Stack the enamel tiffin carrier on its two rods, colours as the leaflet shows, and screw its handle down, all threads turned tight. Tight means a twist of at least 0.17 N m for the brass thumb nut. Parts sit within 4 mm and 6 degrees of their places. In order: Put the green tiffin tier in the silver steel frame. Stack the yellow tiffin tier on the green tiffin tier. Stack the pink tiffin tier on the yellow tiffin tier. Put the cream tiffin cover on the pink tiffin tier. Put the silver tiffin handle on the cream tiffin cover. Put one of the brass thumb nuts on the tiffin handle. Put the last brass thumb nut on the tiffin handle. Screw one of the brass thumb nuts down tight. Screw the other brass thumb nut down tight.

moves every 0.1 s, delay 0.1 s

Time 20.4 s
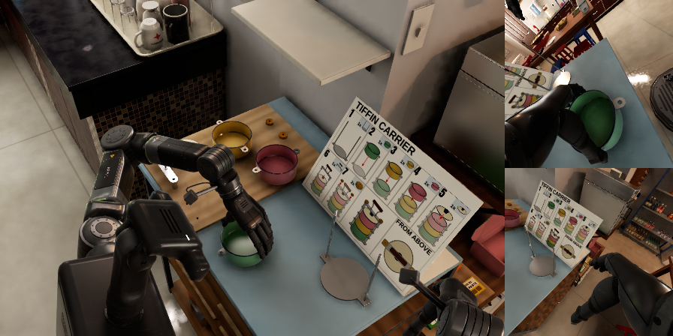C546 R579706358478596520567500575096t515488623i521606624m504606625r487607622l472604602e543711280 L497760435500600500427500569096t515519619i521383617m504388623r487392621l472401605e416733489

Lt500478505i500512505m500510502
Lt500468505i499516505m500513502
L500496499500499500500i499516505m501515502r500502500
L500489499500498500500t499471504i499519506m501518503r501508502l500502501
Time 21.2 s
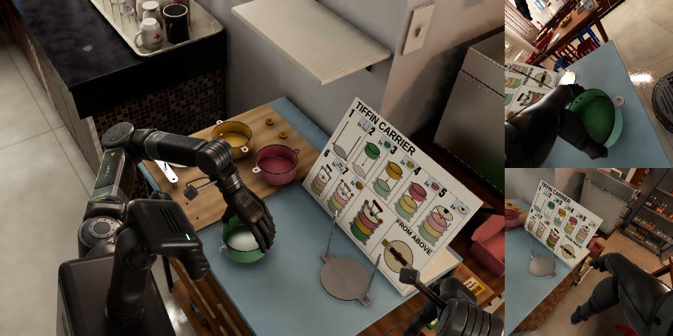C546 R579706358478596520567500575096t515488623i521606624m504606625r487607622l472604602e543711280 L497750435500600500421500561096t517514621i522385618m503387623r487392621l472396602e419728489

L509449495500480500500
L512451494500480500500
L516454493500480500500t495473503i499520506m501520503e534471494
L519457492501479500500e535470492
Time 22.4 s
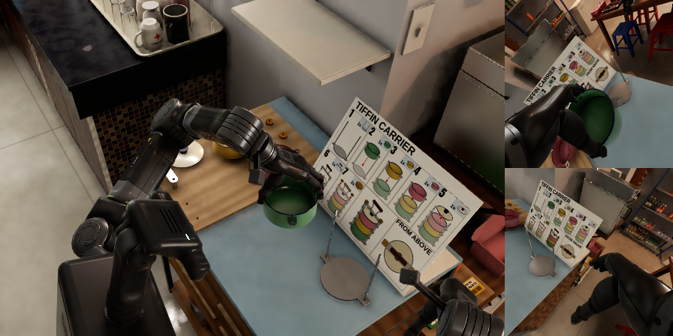C546 R580706358478596520567500575096t515488623i521606624m504606625r487607622l472604602e543711280 L526706424500600500402500480096t515513622i522384618m504386623r487391621l472396602e461696471

L543492483500480500500t495476502m502521503r502509502e526472464
L544496483501480499500e528476460
L545501483500480499500
L545506483500481499500e530489456
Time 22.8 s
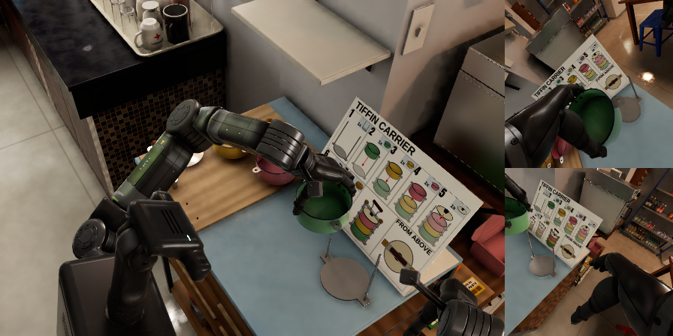C546 R580706358478596520567500575096t515488623i521606624m504606625r487607622l472604602e543711280 L543703417499600500412500453096t515513622i522384618m504386623r487391621l472396602e472686455

L540509486500484499500e524490459
L530508490501488499500t494477502i497521506
L517505495500493499500
hold
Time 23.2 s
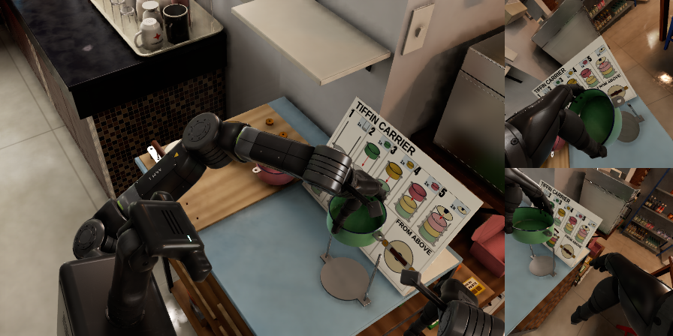C546 R580706358478596520567500575096t515488623i521606624m504606625r487607622l472604602e543711280 L559707412500600501424500436096t515513622i522384618m504386623r488391621l472396602e480684442

L500500501
hold
hold
L498503500
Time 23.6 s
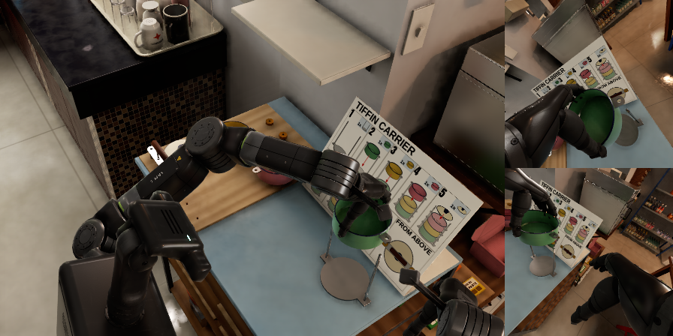C546 R579706358478596520566500575096t515488623i521606624m504606625r487607622l472604602e543711280 L559707412500600500424500435096t515513622i522385618m504386623r487391621l472396602e480684442

L498508500t495478502m501522503r502510503
L498513501500500501500
L498516501
L498519500r502511503
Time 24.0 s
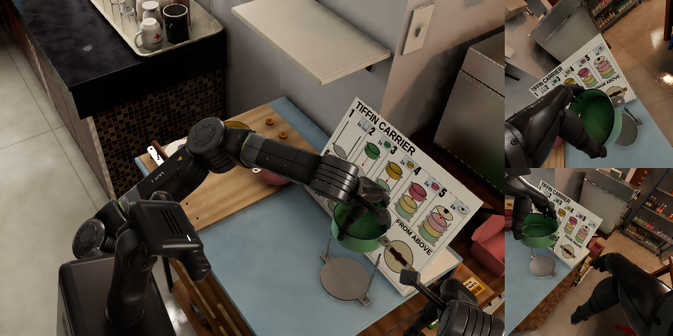C546 R580706358478596520567500575096t515488623i521606624m504606625r487607622l472604602e543711280 L559711411499600500424499435096t515513622i522385618m504386623r488391621l472396602e481686444

L498521500
L498517500
L498513501
L499509501t496478503i497521507r502512503
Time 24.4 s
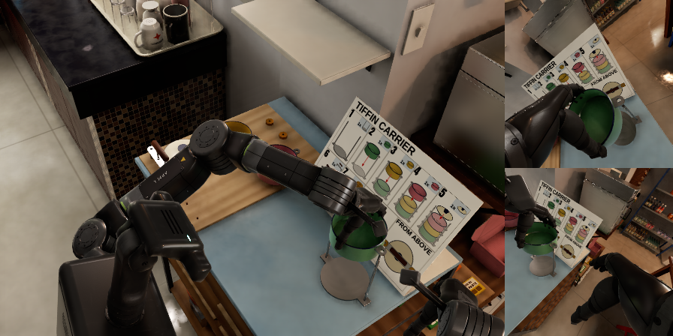C546 R580706358478596520567500575096t515488623i521606624m504606625r487607622l472604602e543711280 L559719411499600500424499435096t515513622i522385618m504386623r488391621l472396602e482690446

L498509501e501502501
L498510500
L498509500
L500507501
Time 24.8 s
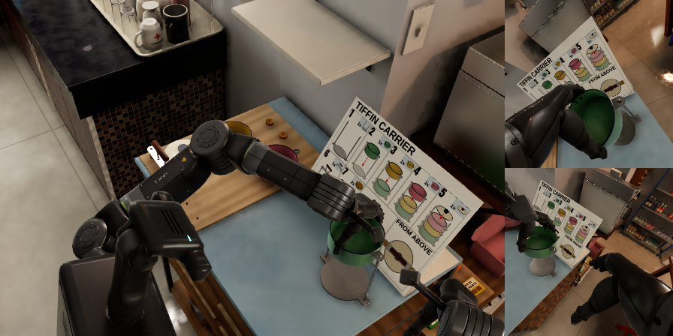C546 R580706358478596520567500575096t515488623i521606624m504606625r487607622l472604602e543711280 L559724411499600500424499435096t515515621i522385619m504388623r487392622l472396602e482691447

L500503501
L499500501
L497499501
hold
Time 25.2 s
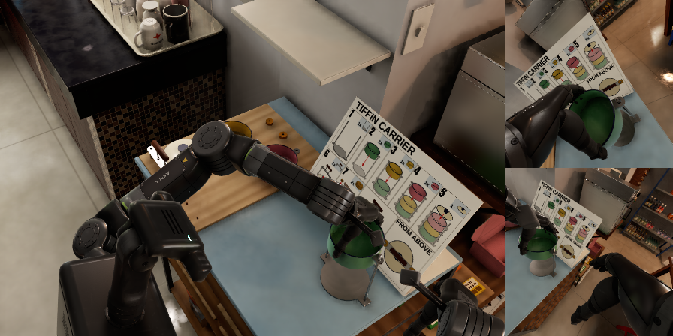C546 R580706358478596520567500575096t515488623i521606624m504606625r487607622l472604602e543711280 L559726411499600500424499435096t515516621i522386619m504388623r487393622l472396602e482692448

L497499500
L498500499
hold
L499499499
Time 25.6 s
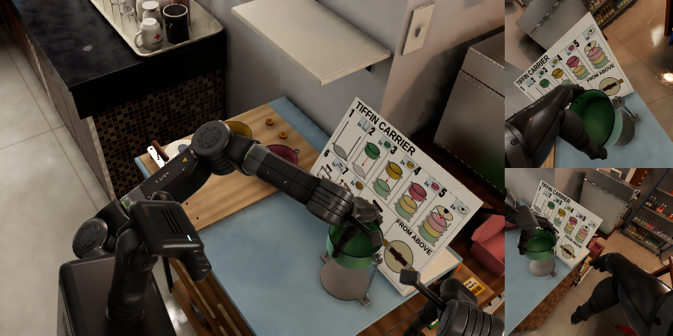C546 R580706358478596520567500575096t515488623i521606624m504606625r487607622l472604602e543711280 L559726412499600500424499435096t515516621i522386619m504388623r487393622l472396602e482692448

L500499499
L500499500
L499500501
L498501501
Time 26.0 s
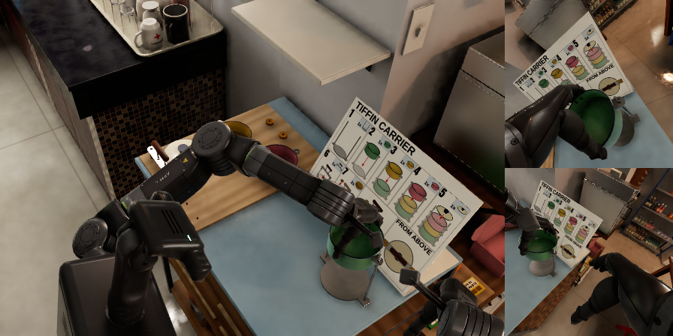C546 R579706358478596520567500575096t515488623i521606624m504606625r487607622l472604602e543711280 L559727411499600500424499435096t515516621i522386619m504388623r487393622l472396602e482692448

L498502501
L498502501
hold
hold
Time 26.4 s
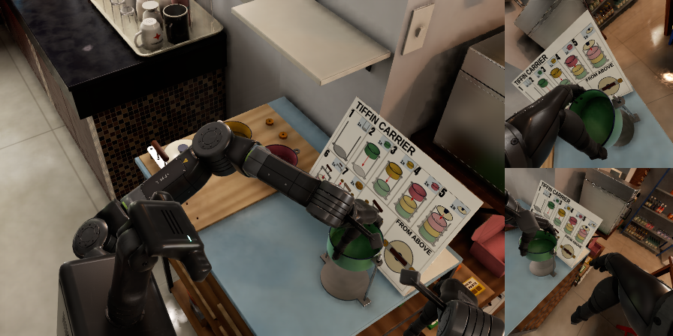C546 R580706358478596520567500575096t515488623i521606624m504606625r487607622l472604602e543711280 L559728411499600500424499435096t515516621i522386619m504388623r487393622l472396602e482693448

L498498500
hold
hold
Lt497476503m502520503
L498497501
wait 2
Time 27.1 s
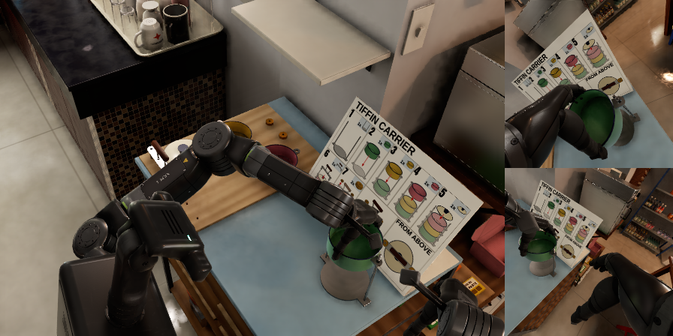C546 R580706358478596520567500575096t515488623i521606624m504606625r487607622l472604602e543711280 L559728412499600500424499435096t516515621i522385619m504388624r487393622l472396602e482693448

hold
L499506501501500500500
L499514501
L499522501
L499526501
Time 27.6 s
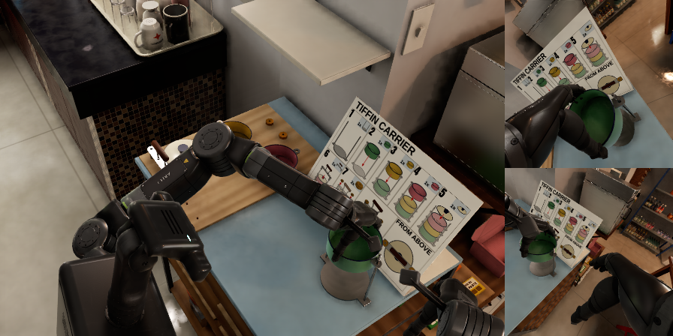C546 R580706358478596520567500575096t515488623i521606624m504606625r487607622l472604602e543711280 L559732412499600501424500435096t516515621i522385619m504388624r487393622l472396602e483695449

L499532500e503514505
L498537500
L498537501
L498535501
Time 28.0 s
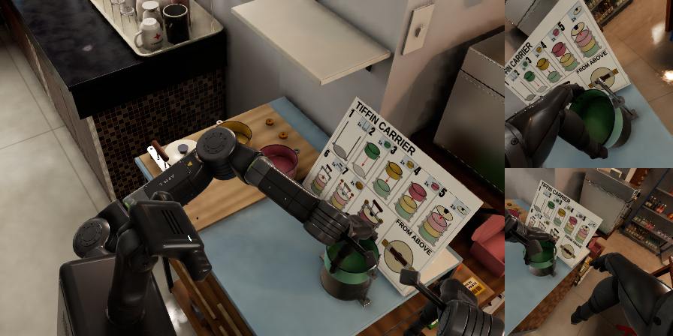C546 R580706358478596520567500575096t515488623i521606624m504606625r487607622l472604602e543712280 L559746412499600501424500435096t516515621i522385619m504388624r487393622l472396602e484702452

L499527500
L499519500
L499511500
L498508500
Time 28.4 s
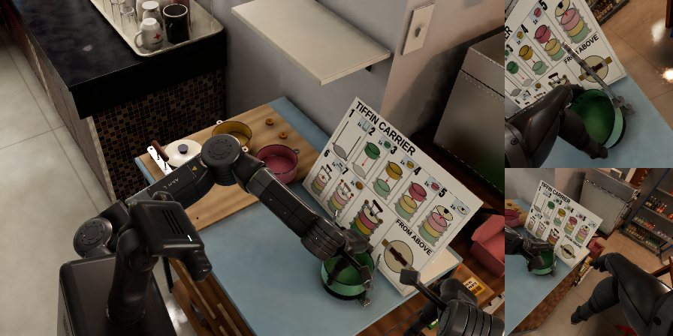C546 R580706358478596520567500575096t515488623i521606624m504606625r487607622l472604602e543712280 L559756412499600501424500435096t516515621i522385619m504388624r487393622l472396602e485707453

L498504501
Lt495476503i497520506r503511503
L499499501
L499499500
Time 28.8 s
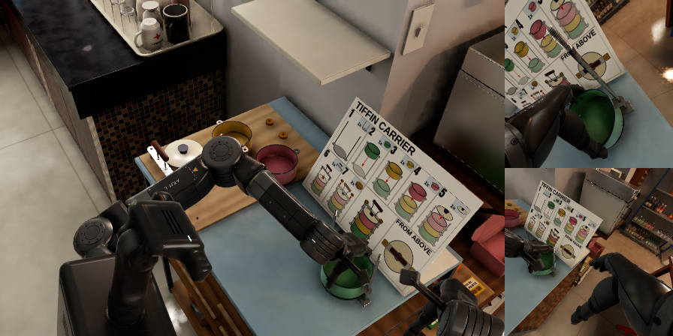C546 R580706358478596520567500575096t515488623i521606624m504606625r487607622l472604602e543712280 L559758412499600501424500435096t516515621i522385619m504388624r487392622l472396602e485708453

hold
L499499500500501500500t497488502i498510503m501510502r502506501
L499498500t501500500i500500501m500500501r500501500
Lt500501499i500499499m500499499r500499500l500499499
Lt500502499i500499500m500499499r500499499l500498499
Lt499502499i500500499m500499498r500498499l500497498
